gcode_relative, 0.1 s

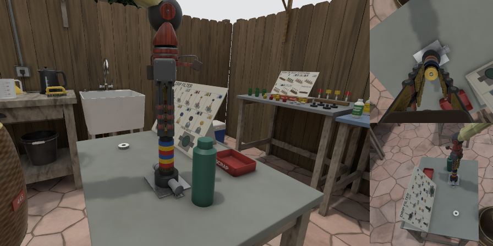R 588 -28 179, 0 0 -100, 27 96 0, 31. Base. Camera 481 -540 338, 29 92 -27, 96 -29 2

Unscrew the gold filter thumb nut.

G91 G1 X0.0 Y0.0 Z0.0 A0.0 B0.0 C-10.6 S37.7
